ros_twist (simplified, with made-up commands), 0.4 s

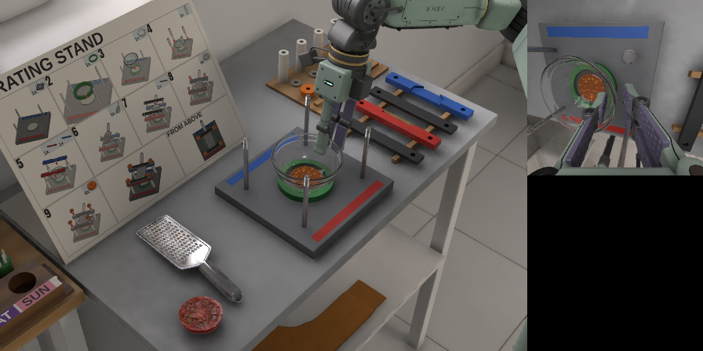R 550 191 78, -8 24 -97, 32 -91 -25, 24. Base. Camera -204 772 882, 63 -38 -68, -51 -86 0

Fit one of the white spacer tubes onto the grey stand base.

twist: {linear: {x: 0.000, y: 0.000, z: 0.014}, angular: {x: 0.00, y: 0.00, z: 0.00}}
gripper: {position: 0.030}
cmd_vel: {linear: {x: 0.000, y: 0.000}, angular: {z: 0.000}}
